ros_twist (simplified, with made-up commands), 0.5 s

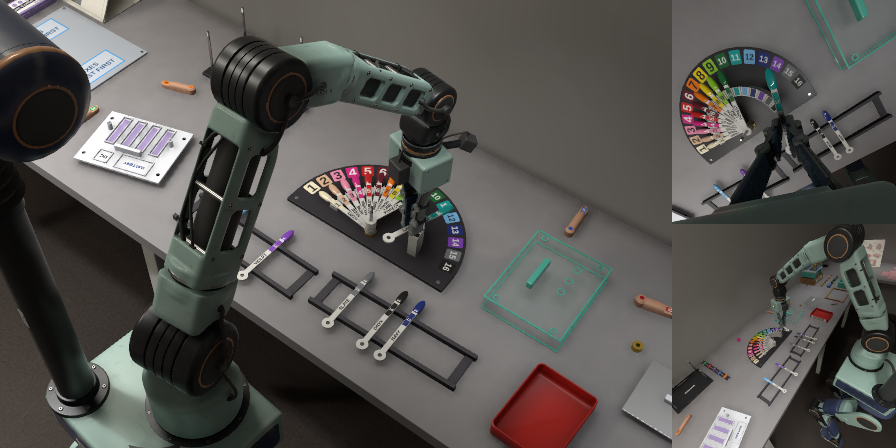R 517 8 121, 0 0 -100, -24 -97 0, 9. Base. Camera -277 -563 1238, 47 45 -76, 69 -72 0

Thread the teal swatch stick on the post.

twist: {linear: {x: 0.086, y: 0.138, z: -0.026}, angular: {x: 0.00, y: 0.01, z: -0.25}}
gripper: {position: 0.000}
cmd_vel: {linear: {x: 0.000, y: 0.000}, angular: {z: 0.000}}
